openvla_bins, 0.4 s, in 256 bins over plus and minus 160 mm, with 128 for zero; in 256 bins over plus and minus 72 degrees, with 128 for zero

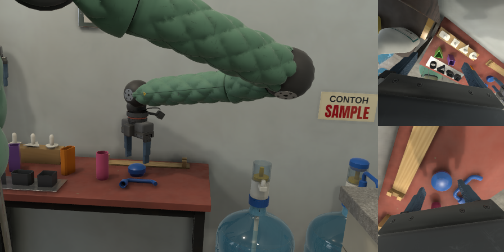R -172 100 1193, -5 97 24, 74 20 -65, 80. L -670 -144 1187, -5 97 24, 95 -3 31, 110. Camera 1238, 5 -97 -24

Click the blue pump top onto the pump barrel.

128 157 134 128 128 128 185 128 128 128 128 128 128 255
